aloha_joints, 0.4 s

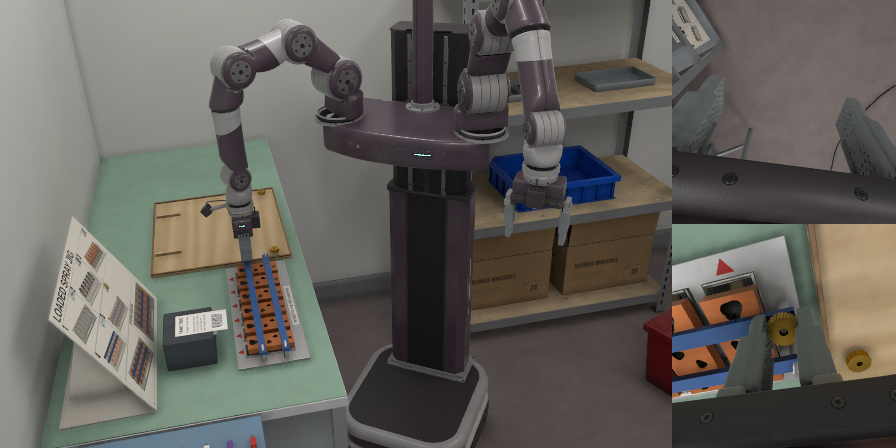R joints 35 46 43 92 -1 -1 -158, 307 -363 56, 0 0 -100, -84 -54 0, 23. L joints 32 21 20 104 0 35 -32, 375 384 293, 0 0 -100, 0 100 0, 94. Torso joints 851. Base. Camera 1686 585 1031, -79 -39 -48, -42 91 -5
[0.556, 0.361, 0.357, 1.818, 0.000, 0.606, -0.555, 1.00, 0.618, 0.805, 0.755, 1.605, -0.011, -0.018, -2.753, 0.24, 0.851, 0.000, 0.000, 0.000]

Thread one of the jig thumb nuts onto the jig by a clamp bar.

[0.555, 0.360, 0.377, 1.808, -0.001, 0.596, -0.554, 1.00, 0.621, 0.798, 0.803, 1.551, 0.145, -0.002, -2.032, 0.14, 0.855, 0.000, 0.000, 0.000]
